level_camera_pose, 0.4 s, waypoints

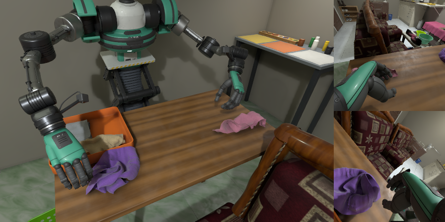R -229 454 359, 3 100 -5, 70 -6 -71, 34, tips 15 22 124, 21 71 125, 4 71 125, -13 73 122, -28 74 109. L 227 440 710, -57 81 -16, -45 -15 88, 32, tips 15 -23 124, 21 -70 126, 4 -70 125, -13 -70 122, -28 -73 109. Base. Camera 541, 0 56 83, 100 -1 0
R443614340503600495570494429034t500500500i500500500m500500500r500500500l500500500 L557610428443581484455485588032t500500500i500500500m500500500r500500500l500500500 B500500500

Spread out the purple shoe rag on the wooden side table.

R445627338511599492585487449036t500499500m500501500l501501500
